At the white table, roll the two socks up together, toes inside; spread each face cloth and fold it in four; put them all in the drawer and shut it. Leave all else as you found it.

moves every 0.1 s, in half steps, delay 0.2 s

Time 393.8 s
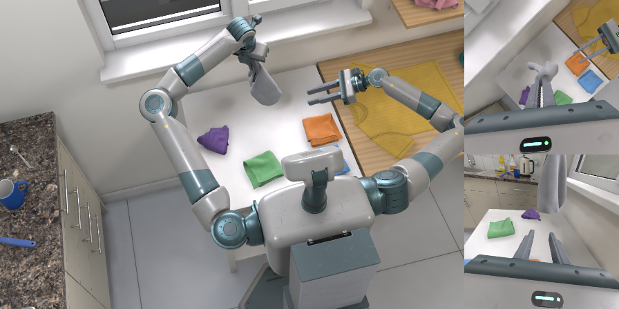C558 R540896555407537501501500600040e662878494 L491849554512595528592500461006e418810487

hold
hold
hold
hold
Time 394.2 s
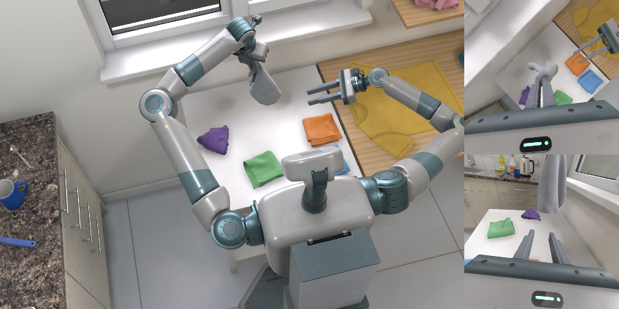C558 R540896555407537501501500600040e662878494 L491849555512595528592500461006e418810487

hold
hold
hold
hold
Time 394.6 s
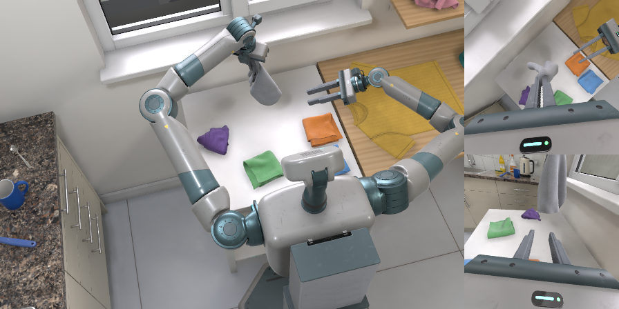C558 R540896555407537501501500600040e662878494 L491849555512595528592500461006e418810487

hold
hold
hold
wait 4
R497496497 L498498498500496500500
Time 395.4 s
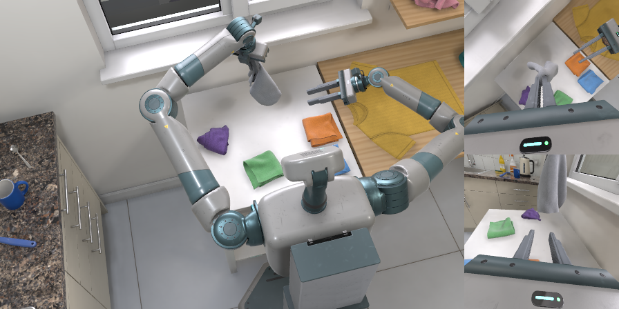C558 R540896555407537501501500600040e662878494 L491849555512595528592500461006e418810487

R497494497 L498500498500492500500
R495492497 L497500497498486498500
R493490494 L497502497497480497500
R489486493500500502500 L497504497495472495500
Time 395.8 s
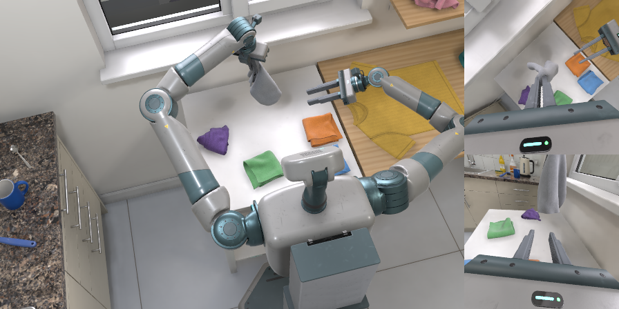C558 R539896555407537501502500600040e662878494 L491849555511595528593500463006e418810487

R486482491 L497506497494466492500
R486480491 L497506497494462492500
R486480491 L495506497492460492500
R485480493 L495506497492458492500
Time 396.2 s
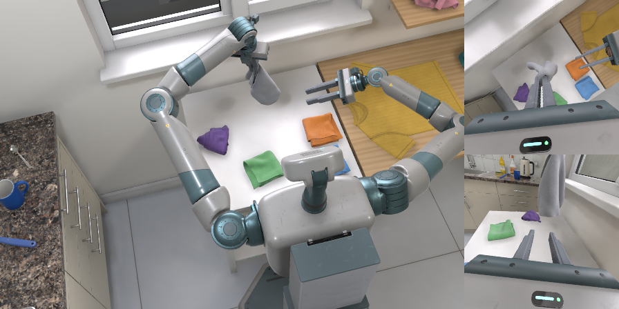C558 R538894554407536501502500600040e662877494 L491850555510596527598496478006e419810487

R485480493502500502500 L495506495492458492500
R484480490 L497506495494458492500
R484480490502502502500 L497506495494460492500
R484478490500502502500 L497506497494460492500e508494502
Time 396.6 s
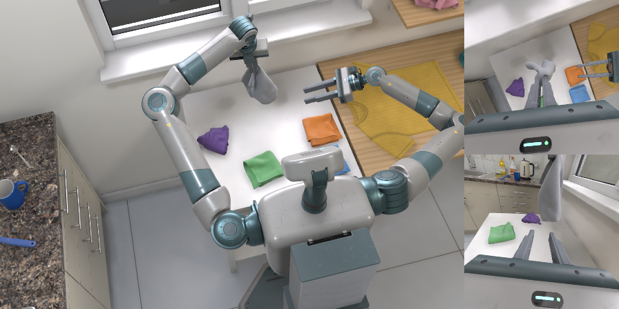C558 R536891553407536501502500600040e661876495 L490851554508597525600491502006e420809487

R486480491500502502500 L497506497492460492500
R486480491 L495506497492458492500
R486480491 L497506497494458492500
R485480493500500502500 L495506495494458492500
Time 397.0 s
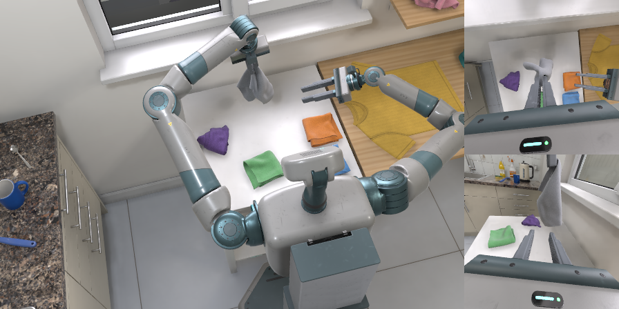C558 R533888552406535502502500600040e661876496 L490852554507597522596488524006e421808487

R483480492 L497506495494458492500
R483480492500502502500e494492509 L497506495492458492500
R486480491e496490507 L497506497492458492500
R486480491502502502500e496490507 L497506497494460492500
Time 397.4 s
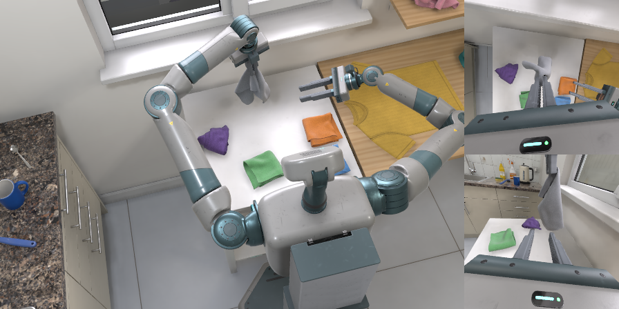C558 R531885551406534502503500600040e660875497 L490854554506598520587485547006e422808488

R486478491 L497506497494460492500
R486478491 L497506495494460492500
R486480491 L497506495492458492500
R486480491500500502500 L497506495492458492500
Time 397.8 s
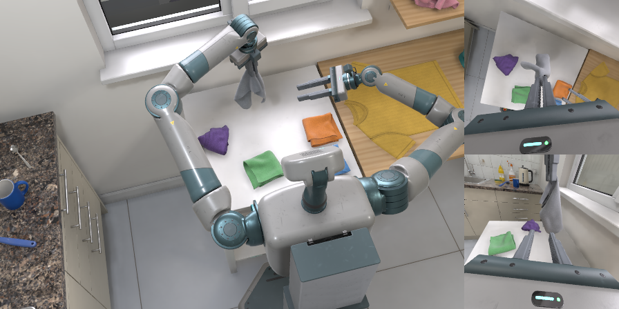C558 R529882550406533503504500600040e660873498 L489855554506598517573484566006e422808488

R484480490 L497506497492458492500
R484480490 L497506497494458492500
R483480492500502502500 L497506497494458492500
R485480493 L497506495494460492500
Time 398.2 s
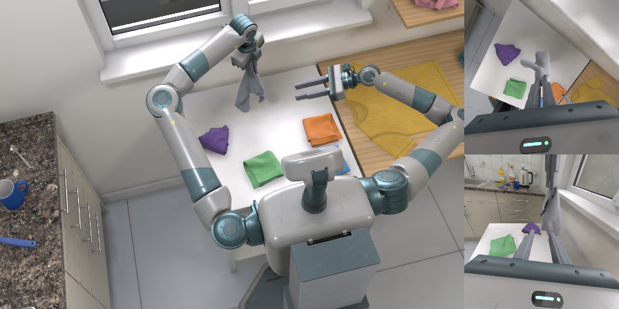C558 R527879549405532503504500600040e660872499 L489856554507599514555485582006e423808488

R485480493 L497506495494460492500
R488482491502500502500 L497506495494464492500
R490484491 L498504498494470492500
R491488494 L498502498495478495500
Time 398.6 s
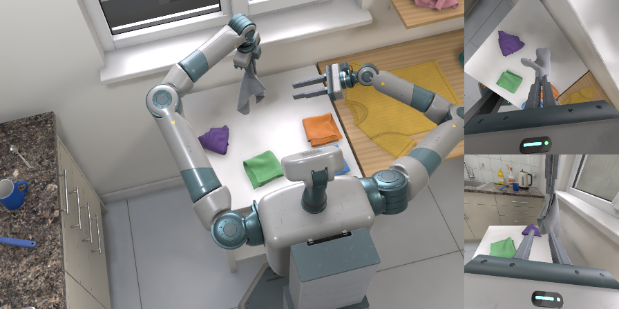C558 R525876548405531504504500600040e659871500 L489858554508599512534486593006e423808488

L498500498497486497500
R495494497
L498498498500496500500
hold
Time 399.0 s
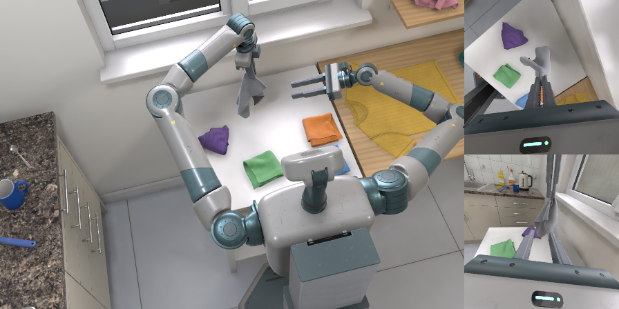C558 R523875548405531504504500600040e658871500 L489859554509599510522488597006e423809489

hold
hold
hold
hold
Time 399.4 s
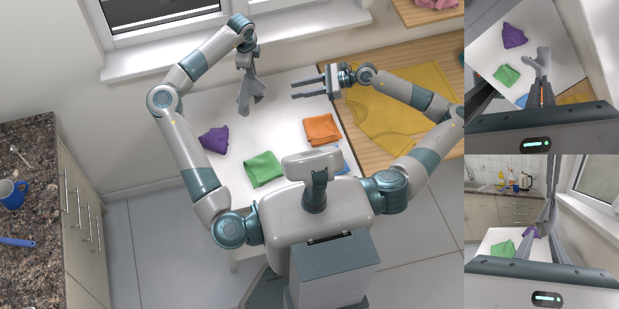C558 R523875548405531504504500600040e658871500 L489859554509599510521488597006e423809489

hold
hold
hold
hold
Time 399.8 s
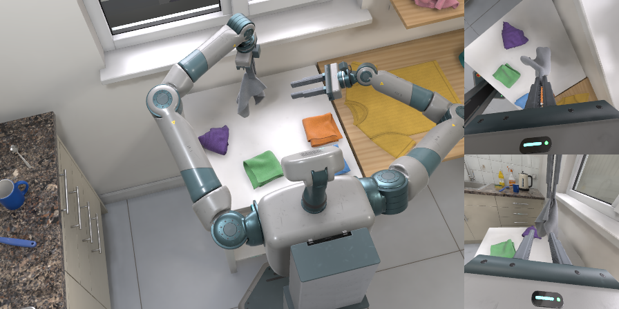C558 R523875548405531504504500600040e658871500 L489859554509599510522488597006e423809489

hold
hold
hold
hold
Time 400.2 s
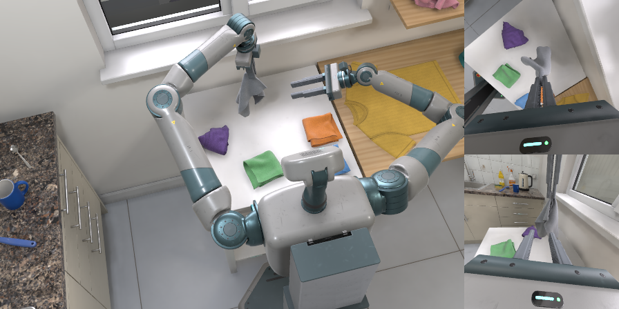C558 R523875548405531504504500600040e658871500 L489859554509599510522488597006e423809489

hold
hold
hold
hold
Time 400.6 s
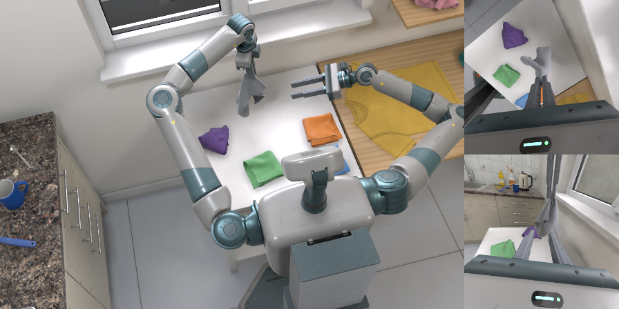C558 R523875548405531504504500600040e658871500 L489859554509599510522488597006e423809489

hold
hold
hold
hold
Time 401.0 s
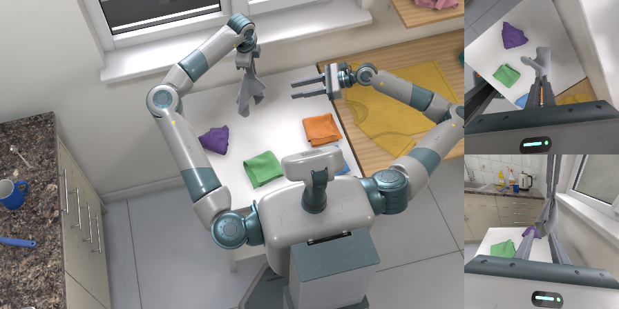C558 R523875548405531504504500600040e658871500 L489859554509599510522488597006e423809489

hold
hold
hold
hold
hold
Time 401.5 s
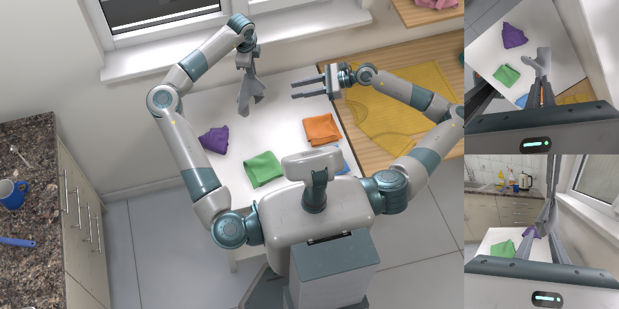C558 R523875548405531504504500600040e658871500 L489859554509599510522488597006e423809489

hold
hold
hold
hold
hold
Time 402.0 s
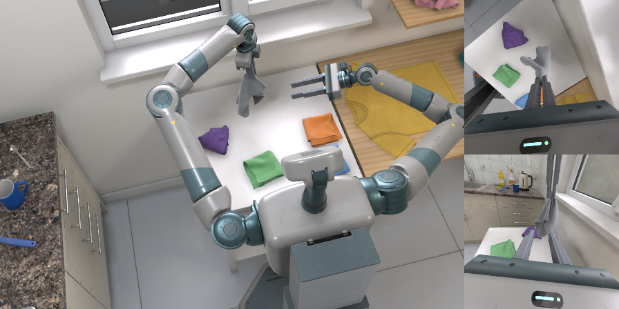C558 R523875548405531504504500600040e658871500 L489859554509599510522488597006e423809489

hold
hold
hold
hold
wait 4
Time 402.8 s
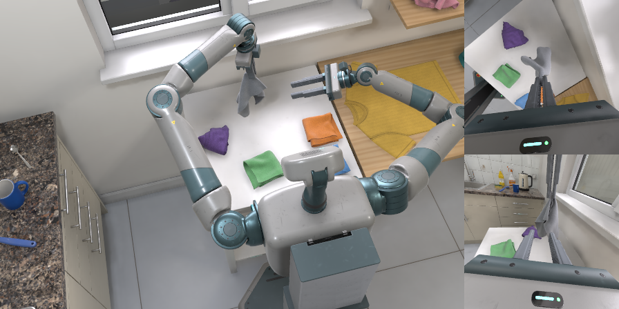C558 R523875548405531504504500600040e658871500 L489859554509599510522488597006e423809489

R496496499
R491494502500496500500
R484488509500492500500
R476484515500488500500
R465480521500482500500
R453478524500476500500
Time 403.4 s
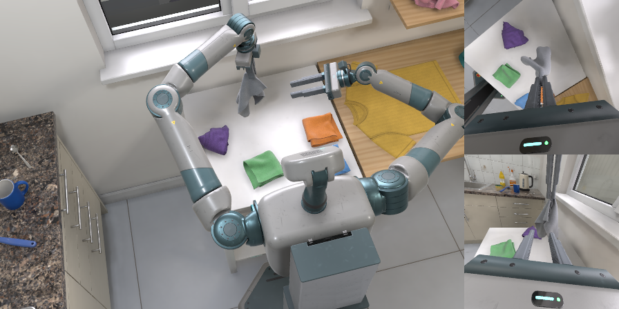C558 R522874548405530503503500600040e657871502 L489858554509599510522488597006e423809489

R444478520500470500500
R439482515500470500500
R438488502500474500500
R436496492500480500500
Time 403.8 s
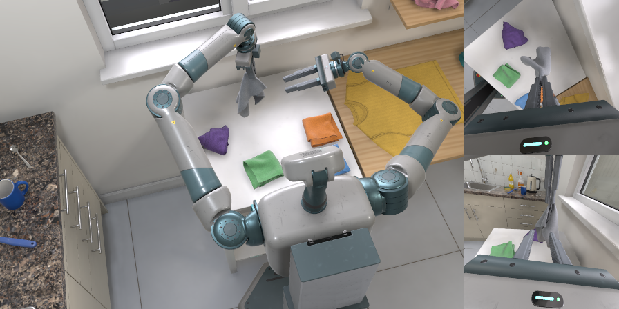C558 R516871552405530491491500600040e646873510 L489859554509599510522488597006e423809489

R436506485
R434512483
R442516485
R452516485502500500500
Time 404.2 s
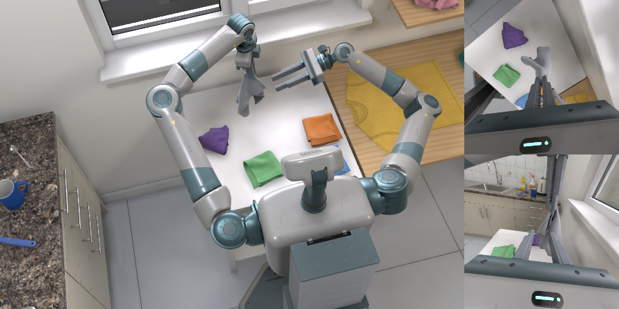C558 R506870553407530478478501597040e633874517 L489859554509599510522488597006e423809489

R466514488
R477510491
hold
R495500495
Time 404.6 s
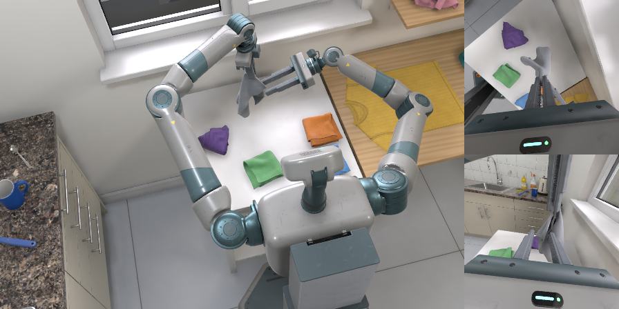C558 R498873551407530478477500597040e628876519 L489859554509599510522488597006e423809488

hold
hold
hold
hold
hold
